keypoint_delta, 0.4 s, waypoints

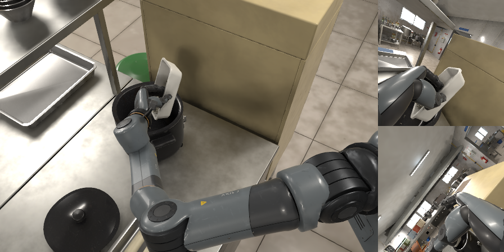R 442 469 751, -90 -6 -44, -43 -7 90, 96, tips 17 -13 122, 29 106 124, 6 107 125, -18 107 121. L -73 799 742, 71 44 55, 60 4 -80, 0, tips 17 -42 123, 25 -58 124, 6 -53 124, -13 -50 120. Camera 1120, 0 79 62, 100 1 0

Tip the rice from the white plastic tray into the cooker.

R500500500 L485510496502465520500468517t502475488i499516493m500513493r500499500
